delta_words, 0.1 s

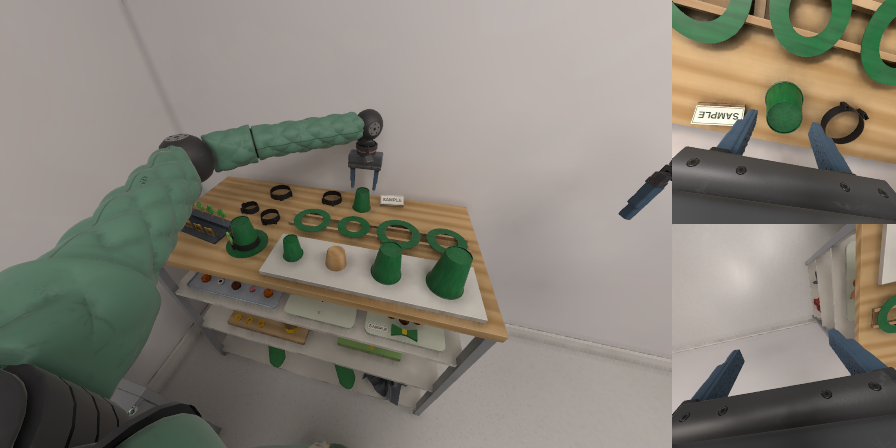R 645 273 346, 0 100 0, -97 0 25, 110. L 98 414 718, 0 100 0, -97 0 25, 67. Base. Head 14 39. Camera 515, 0 64 77, 100 1 0

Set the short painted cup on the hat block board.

R right 0 L left 1 down 20 B500500500 E501500
